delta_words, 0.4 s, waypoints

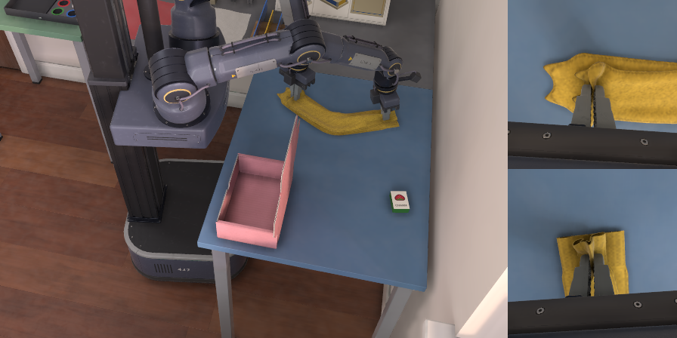R 416 1238 1213, 17 99 3, 17 0 -99, 4. L 137 1233 1296, 0 100 0, 70 0 -71, 3. Base. Camera 1257, 0 78 63, 100 0 0

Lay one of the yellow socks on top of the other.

R right 0 open 40 L right 0 tipaway 0 open 40 B499500500
